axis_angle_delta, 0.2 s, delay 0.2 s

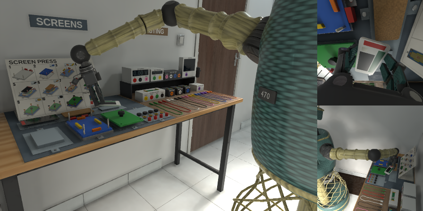R 679 -598 74, -28 -9 -95, 22 -97 2, 71. Base. Camera 487 412 349, -10 -95 -29, -99 10 3

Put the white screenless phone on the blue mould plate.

position: 1.3 6.7 1.7; rotation: 0.06 -0.07 -1.00 28.7; gripper: 6.0
base: 0.0 0.0 0.0
